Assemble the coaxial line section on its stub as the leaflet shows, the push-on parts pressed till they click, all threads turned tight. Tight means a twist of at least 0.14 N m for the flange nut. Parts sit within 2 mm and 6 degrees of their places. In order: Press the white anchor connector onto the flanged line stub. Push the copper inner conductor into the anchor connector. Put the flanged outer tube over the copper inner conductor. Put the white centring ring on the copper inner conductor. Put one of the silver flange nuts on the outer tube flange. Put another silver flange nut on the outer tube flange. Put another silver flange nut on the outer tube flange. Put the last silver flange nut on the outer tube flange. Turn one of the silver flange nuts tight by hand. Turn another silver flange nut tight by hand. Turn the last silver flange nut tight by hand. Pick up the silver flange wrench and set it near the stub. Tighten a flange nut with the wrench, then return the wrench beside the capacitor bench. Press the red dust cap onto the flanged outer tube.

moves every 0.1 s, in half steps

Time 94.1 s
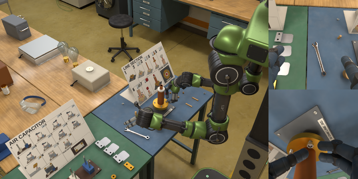C542 R548812567467594490536503407015t500484629i512516630m488516631e656755535 L495783500456577547573500568119t500569647i512432649m488432649e592754452

hold
Li500497499
R504498499498502499500 L504500501499502502500t500496500i500504500m500503500
R509496505491512502500 L507504512497508510500t500488500i500512500m500512500
R512492514484526506500 L513512527494518521500t500488500i500512500
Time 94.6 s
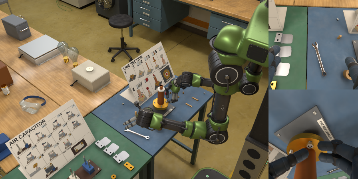C542 R548812567467594489534501406015t500484629i512516630m488516631e657755535 L495783500456576547574502567120t500569646i512432647m488432647e592754452

R522488525472542508500 L520520544491534535500t500489499i500511499m500510499
R530484532461558511500 L528526559488546547500t500489500i500511500m500510500
R539482537454568513500 L534530567488556555500t500488500i500511500m500511500
R543480538452574515500 L537530570486560559500t500488500i500512500m500512500
R545480539450576514500 L542530567486564560500t500489497i500512497m500511499
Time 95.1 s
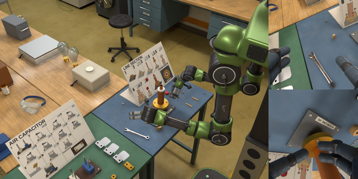C542 R555809574452586480492474404015t500483629i512516630m488516631e660755534 L501789514449564558586536537084t500551646i512450647m488449647e596754449

R543478538450578514500 L545526564486566560500t500488492i500512492m500512493
R543480538450576514500 L548524561486566559500t500487486i500513486m500512488
R543480538450576512500 L553524558487568557500t500488487i500512487m500512486
R545478539450576512500 L555522554487568557500t500489491i500510491m500511490
R545478537448578512500 L556522548487570557500t500489496i500510497m500511495
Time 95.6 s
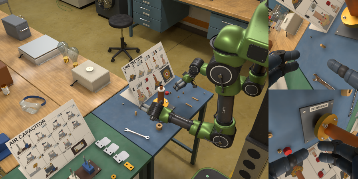C542 R564804583432572485448438441015t500483629i512516630m488516631e663754532 L512794528459549577566574489045t500532631i512470631m488469632e598753445

R545478537448578513500 L559522545488570555500t500491499i500506499m500510498
R545478537450576514500 L561522539488572553500t500495500i500505500m500506500
R545478537450576512500 L562522536486572552500t500495500i500505500m500505500
R545478537448576512500 L562524529486572552500t500498499i500502499m500501499
R543478536448576512500 L563528525484572552500t500494497i500505498m500504498
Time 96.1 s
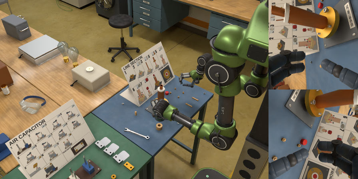C542 R573799592421561504439421508015t500483629i512516630m488516631e665754528 L526800538486546588514589456026t500522629i512479630m488479631e598753442

R545476537448576512500 L563528521485572550500t500498499i500501499m500502499
R545474537448576512500 L562530517483572549500t500496498i500503499m500504499
R545474537447576511500 L561530512484574547500t500502502i500499501m500499501
R547474537446576513500 L563530507484574547500i500500501m500499501
R547474539446574513500 L561530504484576545500m500499501
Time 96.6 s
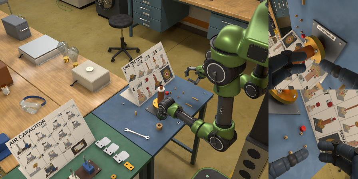C542 R583793602425561526470433568015t500483629i512516630m488516631e664754525 L540807542516557580454577455022t500520629i512480630m488481630e596753440

R547474539446574513500 L563530500484576545500
R546472541446574513500 L561530498482576545500
R549472540446574513500 L559530493483576543500
R549472540444574512500 L555530490483576543500
R547472539446570513500 L552528487485576543500
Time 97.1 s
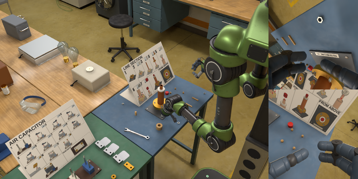C542 R594788611438568539524469592015t500483629i512516630m488516631e662754525 L554815541535576555413549488023t500521630i512480630m488480630e593753438

R545474539448566512500 L548528485485576543500
R536478532457554510500 L543528484485576543500
R528484523469540507500 L538526486483576543500
R517490512482524505500 L533526487485572543500
L526526489486568540500
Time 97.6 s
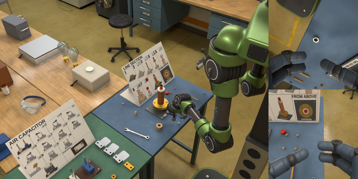C542 R602784618448576538559499581015t500483629i512516630m488516631e660754528 L563821537529593524409518538023t500521630i512480630m488480630e590753436

L520530489490554533500
L512530493493538523500
R501498498 L507520496496520513500
hold
L501502498500502500500
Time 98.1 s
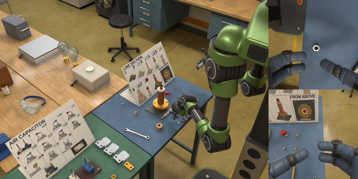C542 R602783619448577538560500580015t500483629i512516630m488516631e660754528 L566827536517598511421507561023t500521630i512480630m488480630e588753436

hold
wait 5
R501498496
hold
hold
L501502498500496500500
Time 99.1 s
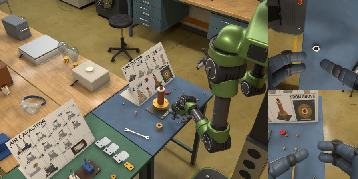C542 R602783618448577539560500580015t500483629i512516630m488516631e660754528 L566827536518598511422507562023t500521630i512480630m488480630e588753436

L499504498502492501500
L497508497502488501500
L495508496500486500500
L495508496500486500500
L495508496500488500500
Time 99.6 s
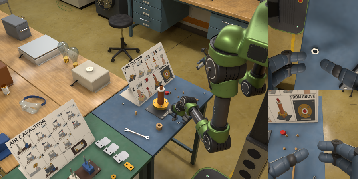C542 R602783618448577538560500580015t500483629i512516630m488516631e660754528 L565829536517598513417507555023t500521630i512480630m488480630e588753437

L497512497500492500500
L499514498
L501516498
L501516498
L501512498
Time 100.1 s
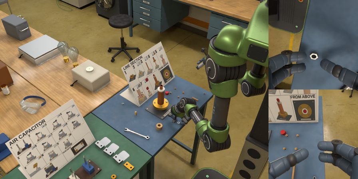C542 R602783618448577538560500580015t500483629i512516630m488516631e660754528 L564832535517598514415507552023t500521630i512480630m488480630e588753437

hold
hold
Lt500496500i500504500m500504500
Lt500495500m500505500
L502500499500498500500i500505500
Lt500495500i500505500m500505500
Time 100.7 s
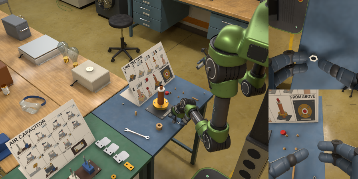C542 R602783618448577538560500580015t500483629i512516630m488516631e660754528 L564833535516598514415507551014t500516629i512484630m488485630e588753438

Lt500495500i500505500m500505500
Li500505500m500505500
Lt500495500i500505500m500505500
L501500498t500501500i500499500m500505500
Lt500501500i500499500m500505500
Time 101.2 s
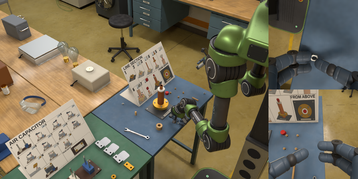C542 R602783618448577539560500580015t500483629i512516630m488516631e660754528 L564833535516598514414507551004t500511630i512488631m488491630e588753438

Lt500499500i500501499m500499500
Lt500496499i500503499m500500499
hold
Li500504499
hold
Lt500498499
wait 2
L501492498
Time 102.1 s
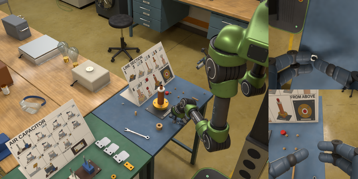C542 R602783618448577538560500580015t500483629i512516630m488516631e660754528 L564833535516598514414507551002t500510629i512488631m488493630e588753438

L501484498t500499499i500503498
L501478498
L501478498t500499500i500502499
L501478498
L501478498i500501500
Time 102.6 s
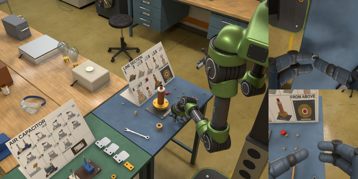C542 R602783618448577538560500580015t500483629i512516630m488516631e660754528 L564829535516598514414507551002t500510629i512489631m488493630e588753437

hold
L501492498
Lt500499499
hold
hold
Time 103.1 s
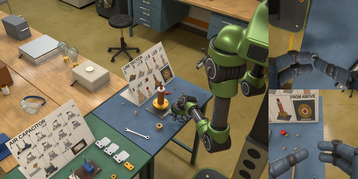C542 R602783618448577538560500580015t500483629i512516630m488516631e660754528 L564827535516598514414507551002t500510629i512489631m488493630e588753436

L488488507503496503500
L472476517505492504500
L451460529510486503500
L438450540511480503500
L430442546513478504500
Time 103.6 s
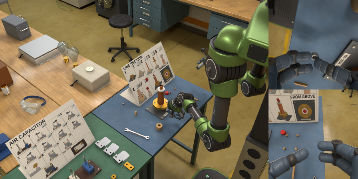C542 R602783618448577539560500580015t500483629i512516630m488516631e660754528 L556821540513597520410503544002t500510629i512489631m488493630e588754439

L427442547515476507500
L425444548515476505500
L429450547513478504500
L446470548512484502500
L468494545508490502500
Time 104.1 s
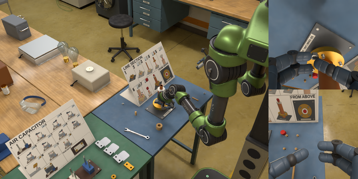C542 R602783618448577538560500580015t500483629i512516630m488516631e660754528 L540810552506595532404497529002t500510629i512489631m488493630e586755449

L485512535504494501500
L494516527
L498516520
L501516517
L501510511
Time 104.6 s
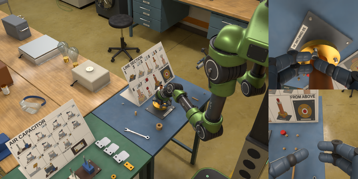C542 R602783618448577538560500580015t500483629i512516630m488516631e660754528 L538813559505594533404496526002t500510629i512489631m488493630e584755455

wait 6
L501500498
hold
hold
hold
L501504498
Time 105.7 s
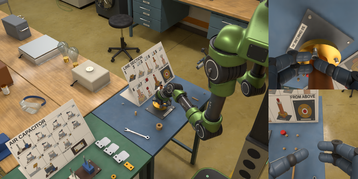C542 R602783618448577538560500580015t500483629i512516630m488516631e660754528 L538814559505594533404496526002t500510629i512489631m488493630e583755456

L498508499
L498510499
L499508498
L501508498
L501508498
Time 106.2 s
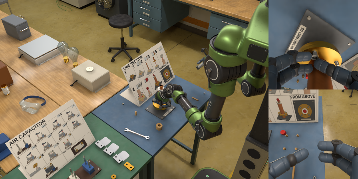C542 R602783618448577538560500580015t500483629i512516630m488516631e660754528 L538816560505594533404496526002t500510629i512489631m488493630e583755456

L501506498
hold
hold
R507514492492506493500t500496500i500504500m500504500 Li500501500
R513530485484510485500 L501500496t500500501i500501500
R522554475472518475500m500503500 L502490486t500502500i500498500m500498500
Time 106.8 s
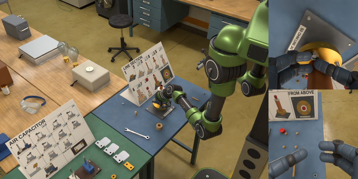C542 R603786617452580536562501578020t500481629i512518630m488518631e660754528 L538817560505594533404496526002t500510629i512489631m488492630e583755456

R531572468464524468500 L501478475t500503500i500497500m500497500
R537588459457530462500 L501466463501496496500t500504499i500495500m500495500
R542594456452534458500 L499460454503488490500t500504500i500496500m500494501
R543598455453536456500 L493462448506470479500t500504500m500495501
R541598456453536454500 L485466447510452466500
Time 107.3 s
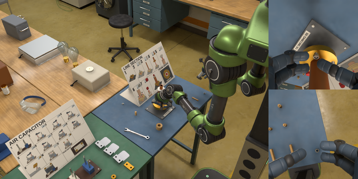C542 R612806609485598514579504561023t500480629i512520630m488520631e660754529 L537810552508593536402501519013t500516629i512484631m488486630e586755450

R537598459453534454500 L477472451515438457500m500498500
R534592464457534456500 L475476459517432451500
R524576476470524468500 L474480461517430451500m500499500
R513558485483514480500 L474480463517428451500
R507534492492506491500 L472480462516426453500
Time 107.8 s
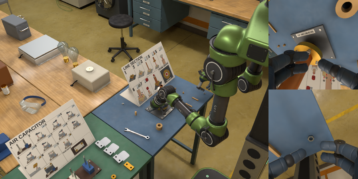C542 R619825602514598486591494542023t500480629i512520630m488520631e658755537 L532805543517582554412537471015t500517629i512484631m488484630e589754447

L472482462516426453500
L470482460516426455500
L471484458516426455500
L471484458516426455500
L471482458518426455500
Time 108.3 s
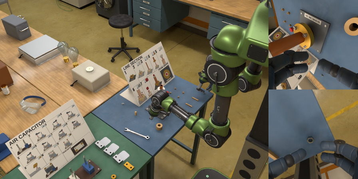C542 R619827601515598484591493541023t500480629i512520630m488520631e657755538 L525800534507569572460568439015t500517629i512484631m488484630e592754446

L471482458518426455500
L471482458518426455500
L471482458518428455500
L470480460516428453500
L470480460516428453500
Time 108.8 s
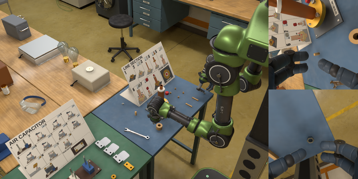C542 R619827601515598484591493541023t500480629i512520630m488520631e657755538 L518796525485559579523580445015t500517629i512484631m488484630e596754446

L469480459515428450500
L469480459515428450500
L467480459516428448500
L469478457516430448500
L467478457516430448500
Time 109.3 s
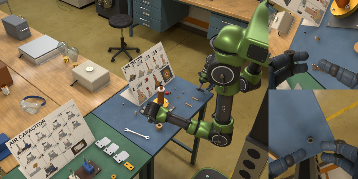C542 R619827601515598484591493541023t500480629i512520630m488520631e657755538 L510792516465560572574564483015t500517629i512484631m488484630e596754448

L467478457516430448500
L465478456517428451500
L465476456518428449500
L465476456518430449500
L467476457517434451500
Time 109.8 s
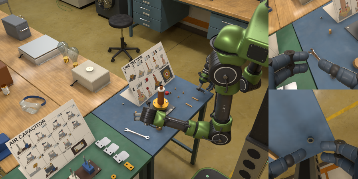C542 R619827601515598484591493541023t500480629i512520630m488520631e657755538 L501787506454568557589529536015t500517629i512484631m488484630e595754450

L469480459514438454500
L474482467512450462500
L480486475511462470500
L490492484507478483500
hold
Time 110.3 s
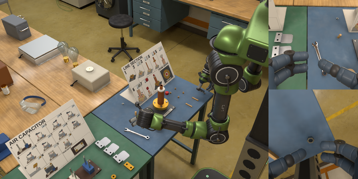C542 R619827601515598484591493541023t500480629i512520630m488520631e657755538 L496783499456576547574501568015t500517629i512484631m488484630e592754452

hold
L502498499500500500500
hold
R501500498
R501510496500504500500
R502518494502506501500
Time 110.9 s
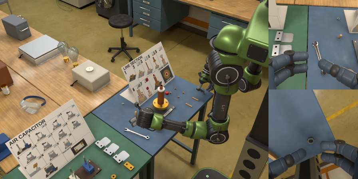C542 R619828601515598484591493540023t500480629i512520630m488520631e657755538 L496783499456577547573500568015t500517629i512484631m488484630e592754452

R502522494502506501500
R501520496
R501518498
R500516500
R501512498
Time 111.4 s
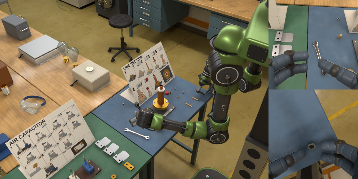C542 R619833600514598484592493538023t500480629i512520630m488520631e657755538 L496783499456577547573500568015t500517629i512484631m488484630e592754452

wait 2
Rt500499501
hold
Rt500499502
hold
Rt500503501i500496500m500496500
Rt500504501i500495500m500495500
Rt500505500m500495500
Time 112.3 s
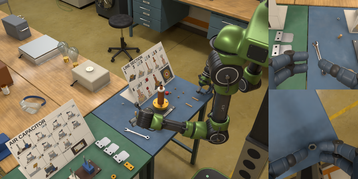C542 R619833600514598485592493538016t500483629i512516630m488516631e657755538 L496783499456577547573500568015t500517629i512484631m488484630e592754452

Rt500505500i500495500m500495500
Rt500504500i500495500m500495500
Rt500504501i500495500m500495500
Rt500504501i500495500m500495500
Rt500499501i500501500m500495500
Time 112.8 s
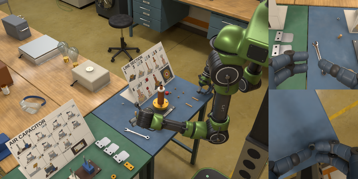C542 R619833600514598485592493538004t500489630i512511631m488509631e657755538 L496783499456577547573500568015t500517629i512484631m488484630e592754452

Ri500501500m500495500
Rt500501499i500498499m500500499
Rt500503499i500496499m500500499
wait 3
R502492499
R502484499
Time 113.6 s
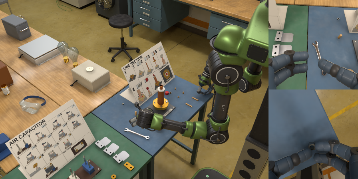C542 R619833600514598485592493538002t500490629i512511631m488507630e657755538 L496783499456577547573500568015t500517629i512484631m488484630e592754452

R502478501
R501478498
R500478500
R501478498
hold
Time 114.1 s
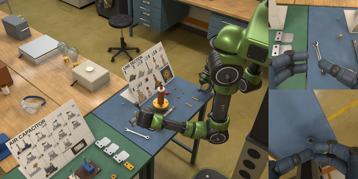C542 R619828600514598485592493538000t500491628i512509630m488507630e658755537 L496783499456577547573500568015t500517629i512484631m488484630e592754452

hold
hold
hold
R500496500500496500500t500499500i500501500m500501500
R499496502500490500500t500495501i500505501m500506501
R499494502500484500500t500490501i500509500m500511500
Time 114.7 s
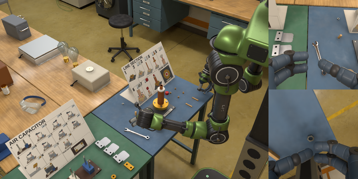C542 R619827600514598485591493540002t500490629i512510630m488508630e658755537 L496783499456577547573500568015t500517629i512484631m488484630e592754452

R501496502498482499500t500489501i500510500m500511500
R501500502498482499500i500507500
R501502502500486500500
R500502500500490500500t500499500
hold
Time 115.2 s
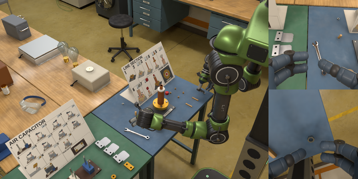C542 R619827601516598486586493551023t500479630i512519631m488519630e657754539 L496783499456577547573500568015t500517629i512484631m488484630e592754452

hold
hold
R502510499499504502500
R502520499501506502500
R502522499
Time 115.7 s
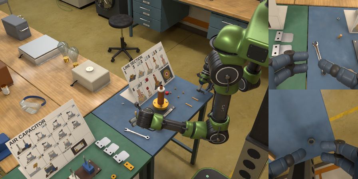C542 R619829601515598486586494550023t500479630i512519631m488519630e657754540 L496783499456577547573500568015t500517629i512484631m488484630e592754452

R502520499
R502518499
R502516499
R500510500
R501506498
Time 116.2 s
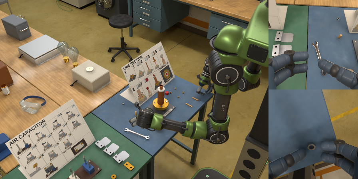C542 R619833601515598486587494549022t500480629i512519631m488519630e656754540 L496783499456577547573500568015t500517629i512484631m488484630e592754452

hold
hold
Rt500503500i500496500m500496500
Rt500504500i500495500m500495500
Ri500495500
R502500499t500504501i500495500m500495500
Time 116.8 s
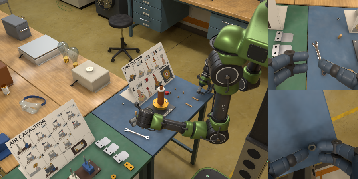C542 R619833601515598486587494550014t500484629i512515631m488515630e656754540 L496783499456577547573500568015t500517629i512484631m488484630e592754452

Rt500504501i500495500m500495500
Rt500504501i500495500m500495500
Rt500504500i500495500m500495500
Rt500499500i500500499m500495500
Rt500499500i500501499m500495500
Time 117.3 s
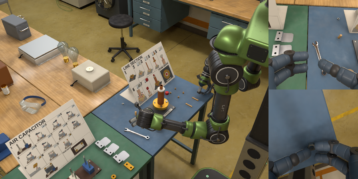C542 R619833601515598486587493549005t500487629i512511631m488508631e656754540 L496783499456577547573500568015t500517629i512484631m488484630e592754452

Rt500501500i500499500m500501500
Rt500503499i500497499m500500499
Ri500496499
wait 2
R502492499i500497499
R501484498
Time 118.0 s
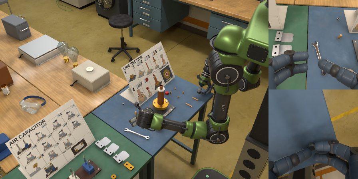C542 R619833601515598486587493550003t500489629i512510631m488507630e657754540 L496783499456577547573500568015t500517629i512484631m488484630e592754452

R501478498i500498499
R501478498t500501500
R502476501
R502478501
Ri500499500
